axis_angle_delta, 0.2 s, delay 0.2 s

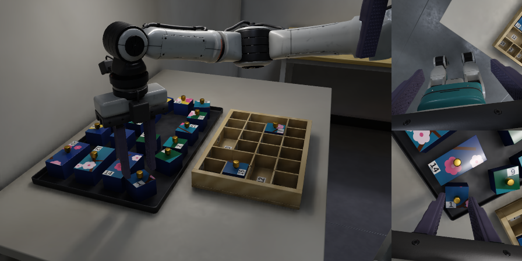R 551 -399 72, 0 0 -100, -99 -16 0, 44. L 301 -53 362, 0 0 -100, 0 -100 0, 128. Base. Camera 670 203 484, -33 -81 -48, -92 38 -1

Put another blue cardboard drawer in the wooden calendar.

right position: 0.0 0.0 -1.3; rotation: -0.75 -0.66 0.00 0.5; gripper: 3.2
left position: 0.0 0.0 0.0
base: 0.0 0.0 0.0
